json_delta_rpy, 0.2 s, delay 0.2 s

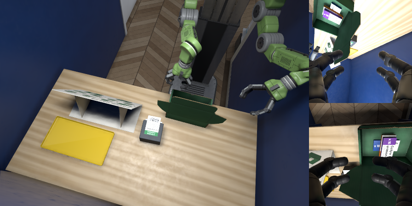R 483 -156 221, 18 -9 -98, 2 100 -9, 42, tips 18 -29 130, 18 29 130, -18 29 130, -18 -29 130. L 580 174 359, 41 -59 -69, 82 57 0, 69, tips 19 43 146, 18 -43 145, -18 -43 145, -18 43 145. Base. Camera 1037 -140 1101, -42 -10 -90, -27 96 2

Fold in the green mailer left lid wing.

{"right": {"position": {"x": -0.4, "y": -0.5, "z": -19.1}}, "left": {"position": {"x": -0.4, "y": -0.3, "z": -19.3}}}
